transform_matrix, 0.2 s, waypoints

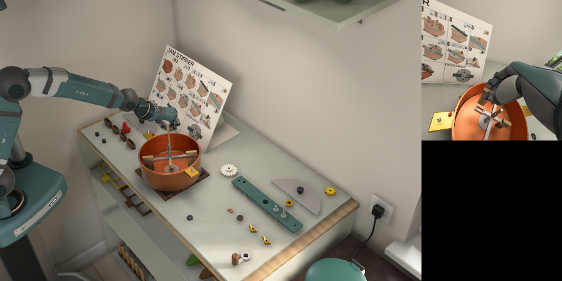R 347 527 196, -15 26 -95, 79 62 4, 4, tips 16 38 124, 23 57 126, 6 57 125. Base. Camera 1208 -564 1270, -41 65 -64, 86 50 -4
matrix: -0.597 0.787 -0.154 0.347 0.744 0.616 0.259 0.527 0.299 0.040 -0.953 0.196; gripper: 0.004; thumb: 0.016 0.038 0.124; index: 0.023 0.057 0.126; middle: 0.006 0.057 0.125
base: 0.000 0.000 0.000

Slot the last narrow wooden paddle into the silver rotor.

matrix: -0.600 0.787 -0.146 0.346 0.740 0.615 0.272 0.520 0.304 0.055 -0.951 0.187; gripper: 0.000; thumb: 0.018 0.057 0.116; index: 0.022 0.047 0.122; middle: 0.006 0.048 0.120
